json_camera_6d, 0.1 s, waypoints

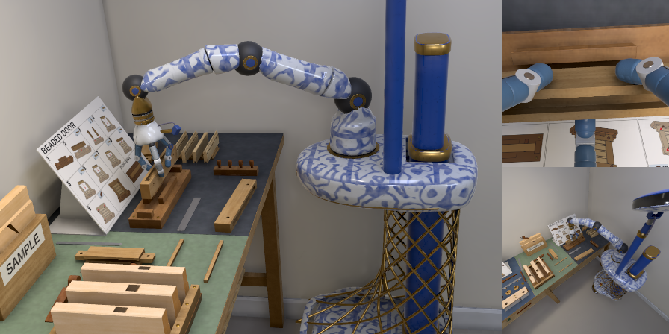R -276 5 1874, 18 90 40, -68 41 -61, 47, tips 0 -38 147, 35 15 147, -16 9 142. Base. Camera 908, -8 -90 -43
{"arm": {"position": [-0.276, 0.005, 1.874], "rotation": [0.715, 0.160, -0.681, -0.676, 0.410, -0.613], "gripper": 0.047, "thumb": [0.000, -0.038, 0.147], "index": [0.035, 0.015, 0.147], "middle": [-0.016, 0.009, 0.142]}, "base": [0.000, 0.000, 0.000]}

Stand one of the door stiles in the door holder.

{"arm": {"position": [-0.277, 0.007, 1.874], "rotation": [0.716, 0.157, -0.680, -0.675, 0.405, -0.617], "gripper": 0.033, "thumb": [0.000, -0.036, 0.146], "index": [0.032, 0.018, 0.146], "middle": [-0.004, 0.002, 0.136]}, "base": [0.000, 0.000, -0.001]}
